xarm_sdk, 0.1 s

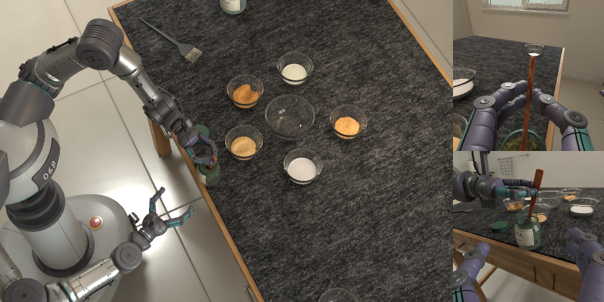R 413 19 93, 29 95 -10, 96 -29 0, 69, tips 0 -41 96, 8 40 97, -8 39 97. L 458 131 115, 89 -45 -13, -45 -89 -3, 0, tips 0 7 96, 8 -5 96, -8 -5 97. Camera 778 -566 1628, -17 43 -89, 94 33 -3
right.set_servo_cartesian([413.2, 18.8, 92.5, -178.0, -84.1, 71.1])
right.set_gripper_position(705)
right.move_thumb(0.0, -40.7, 96.3)
right.move_index(7.6, 39.8, 97.1)
right.move_middle(-7.6, 39.4, 97.3)
left.set_servo_cartesian([458.0, 130.9, 114.8, -166.7, -82.5, -40.2])
left.set_gripper_position(4)
left.move_thumb(0.0, 6.5, 95.7)
left.move_index(7.6, -5.1, 96.5)
left.move_middle(-7.6, -5.2, 96.7)

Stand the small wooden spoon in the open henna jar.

right.set_servo_cartesian([413.4, 18.9, 92.4, -177.9, -84.0, 71.0])
right.move_thumb(0.0, -40.6, 95.5)
right.move_index(7.6, 39.5, 97.0)
right.move_middle(-7.6, 39.7, 97.3)
left.set_servo_cartesian([452.8, 135.6, 113.4, -66.5, -89.4, -140.4])
left.set_gripper_position(0)
left.move_thumb(0.0, 2.0, 93.5)
left.move_index(7.6, -1.6, 95.3)
left.move_middle(-7.6, -0.5, 94.8)
